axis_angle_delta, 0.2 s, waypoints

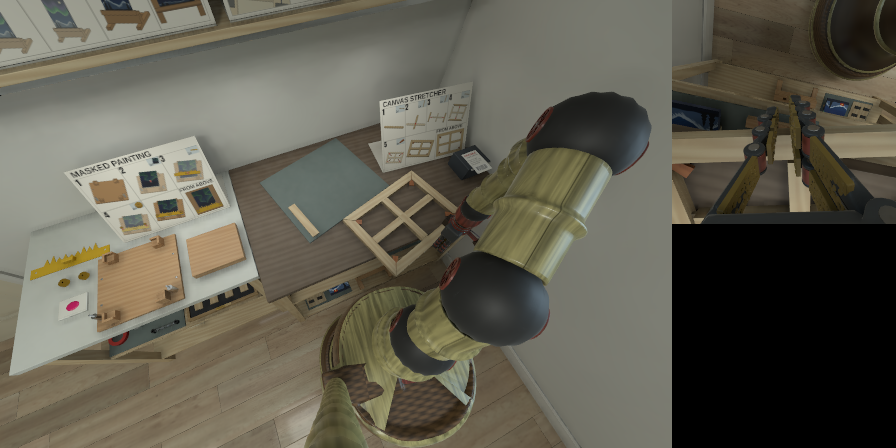R 319 -303 24, 0 0 -100, -44 90 0, 12. Base. Camera 38 172 912, 46 -10 -88, -22 -98 0

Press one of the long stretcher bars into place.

position: 0.2 0.1 -0.1; rotation: -0.25 -0.64 -0.73 0.1
base: 0.0 0.0 0.0
